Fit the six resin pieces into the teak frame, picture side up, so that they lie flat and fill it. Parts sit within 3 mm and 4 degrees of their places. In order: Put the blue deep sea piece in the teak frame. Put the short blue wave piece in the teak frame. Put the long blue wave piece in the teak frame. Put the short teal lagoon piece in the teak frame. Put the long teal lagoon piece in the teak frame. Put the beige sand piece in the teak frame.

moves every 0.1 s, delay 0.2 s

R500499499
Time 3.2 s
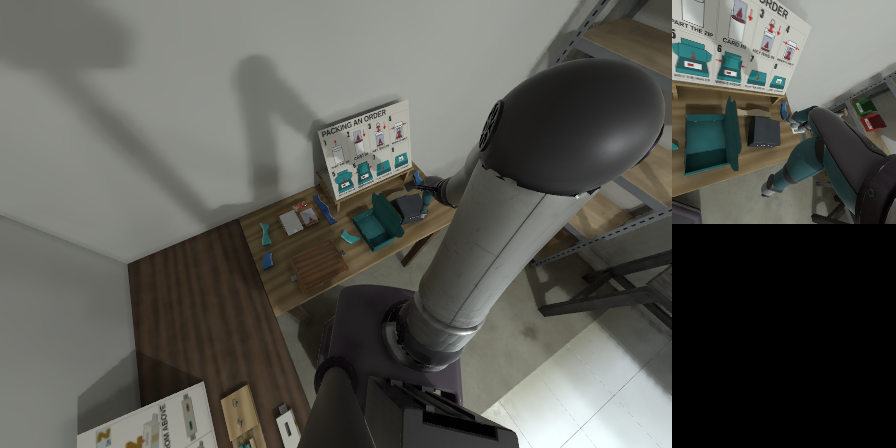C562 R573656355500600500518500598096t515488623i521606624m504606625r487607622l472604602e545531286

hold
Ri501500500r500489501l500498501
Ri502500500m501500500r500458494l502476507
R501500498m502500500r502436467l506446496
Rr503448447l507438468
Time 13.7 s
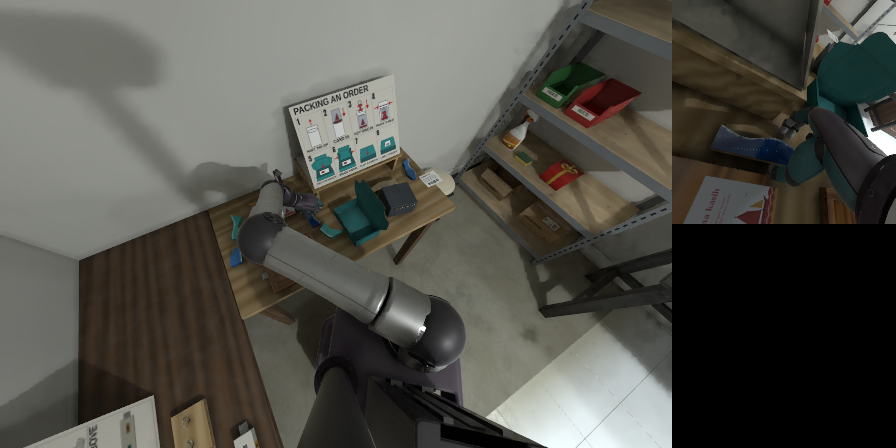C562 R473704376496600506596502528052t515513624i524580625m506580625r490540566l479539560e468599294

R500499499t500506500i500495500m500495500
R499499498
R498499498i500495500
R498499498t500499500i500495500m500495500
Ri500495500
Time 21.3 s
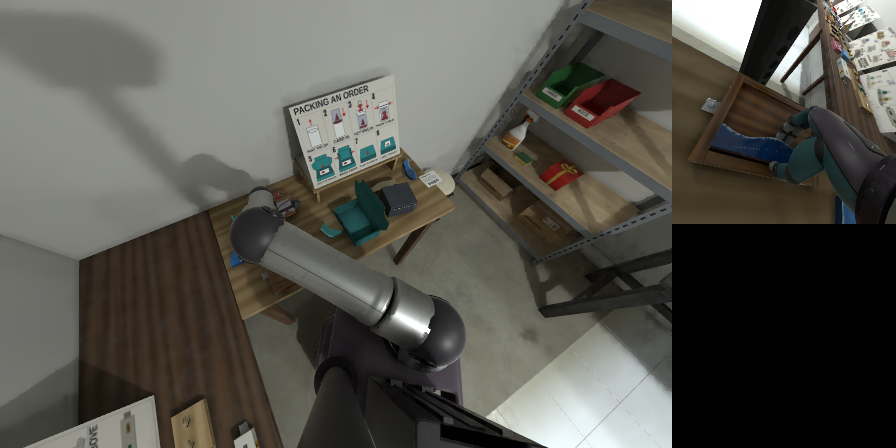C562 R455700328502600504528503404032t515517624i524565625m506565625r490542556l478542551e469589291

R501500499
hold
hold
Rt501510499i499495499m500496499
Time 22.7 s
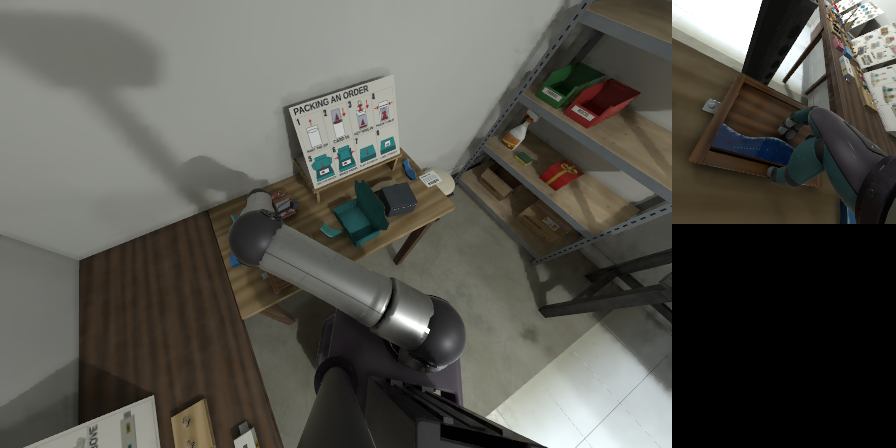C562 R455701328505600506528504404054t515509624i524579626m506579626r490540561l478540556e468590290

Rt501501500i499500500r500500502
Rr500500502l500500502
Rt501502500r500500502
hold
Rt500503500r500500501
Rt500494500i500508500m500508500
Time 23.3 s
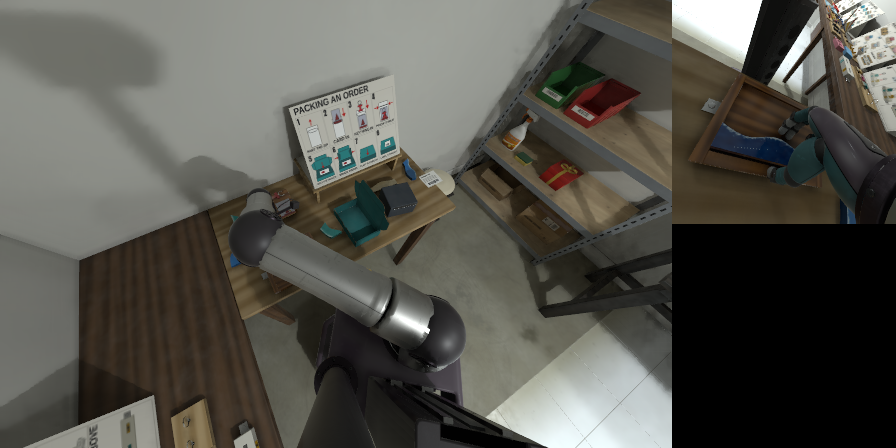C562 R455701328505600506528504404054t515509624i523579626m506578626r490540564l479539559e468590291

R501495499t500492500
R501488499t500491500
R501476499t500498500
R501467500500503501500t500504500
R501462500499509502500
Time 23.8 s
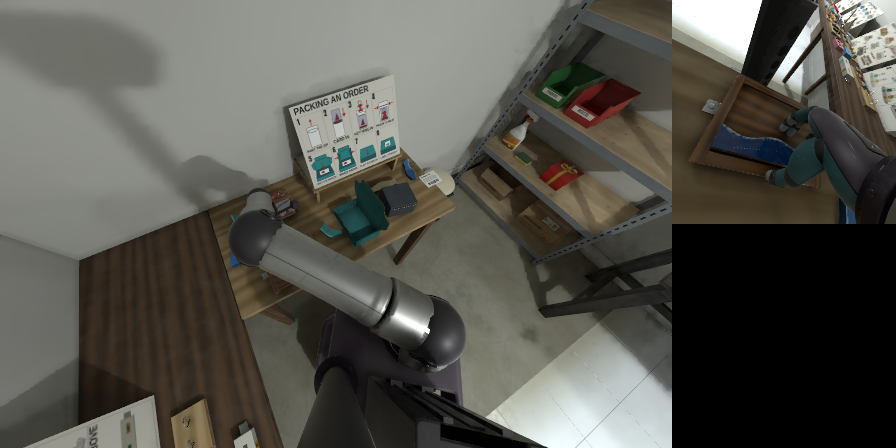C562 R455700328505600506528504404068t515503624i523586626m506586626r490540566l479539560e469589290

R502462501497516503500
R502464501496523503500
R502468501496528503500
R501477499497527503500
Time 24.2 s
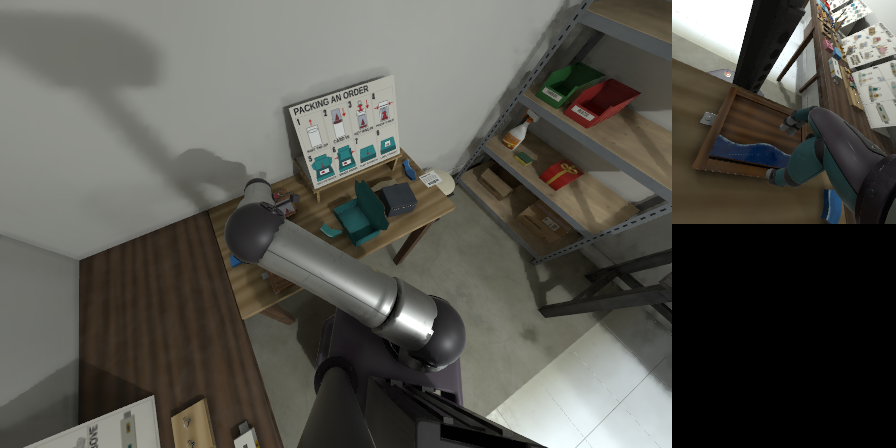C562 R455688328504600505520504402065t515506624i523586626m506586626r490540566l479539560e471581289

R501488498498522503500
R500499498499514502500
R500506499
R500507499500503500500
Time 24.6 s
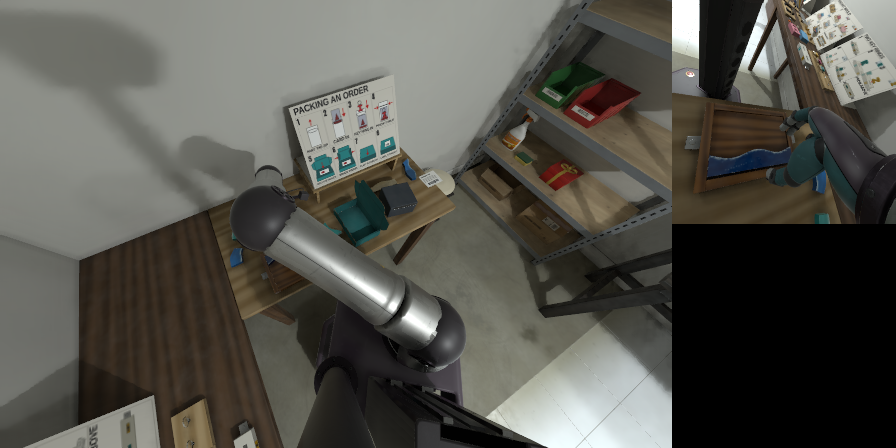C562 R455680328501600500490500400064t515507624i523586626m506586626r490540566l479539560e476573291

hold
hold
hold
hold
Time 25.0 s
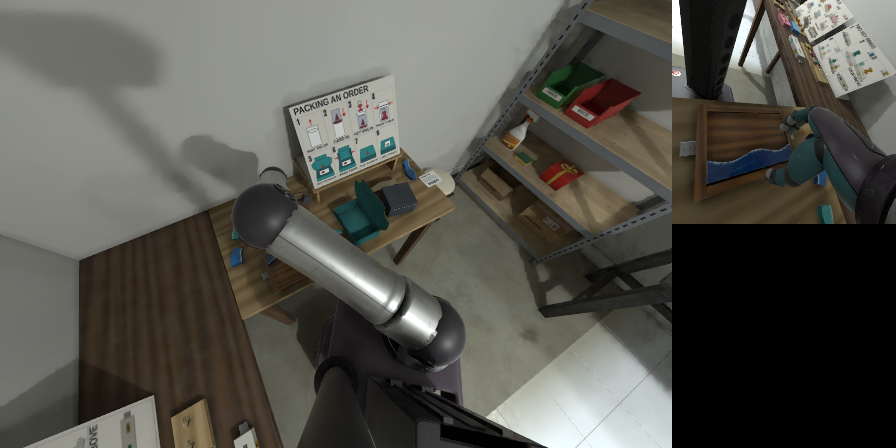C562 R455682328500600500484500401064t515507624i523586626m506586626r490540566l479539560e476574292

B501498506
B504495518
B507490532
B510486544
B512483554
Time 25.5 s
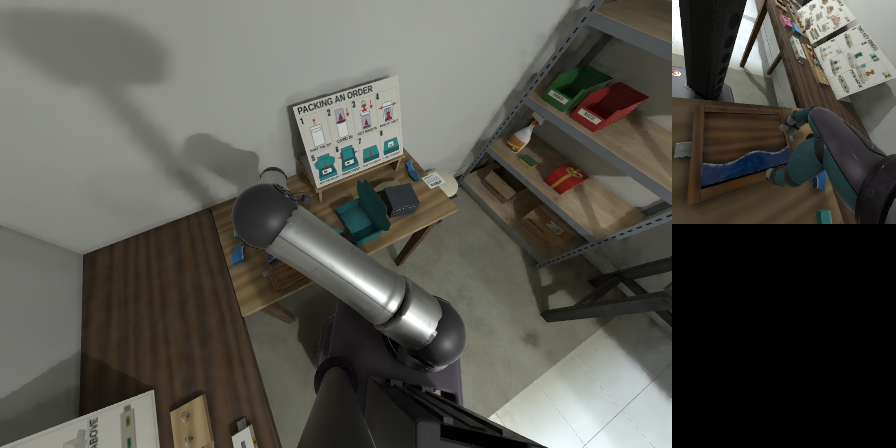C562 R455682328500600500484500401064t515507624i523586626m506586626r490540566l479539560e476574292

B515481563
B516479571
B518477576
B518477579
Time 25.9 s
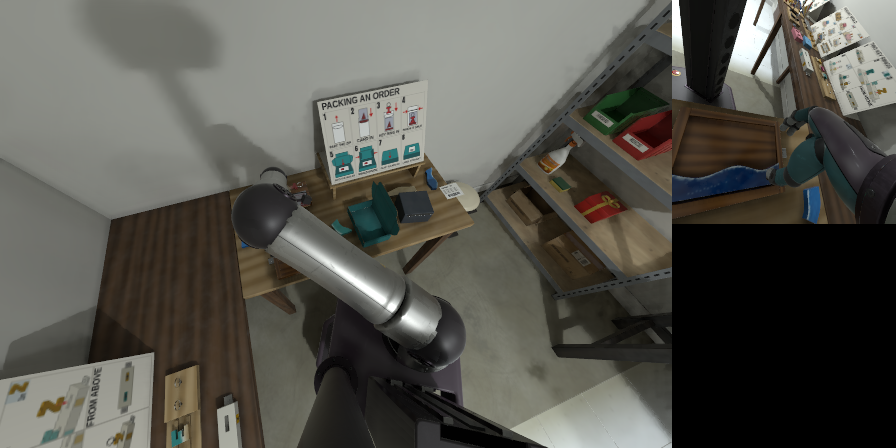C562 R455682328500600500484500401064t515507624i523586626m506586626r490540566l479539560e476574292

B518477579
B518477577
B517478573
B515480567
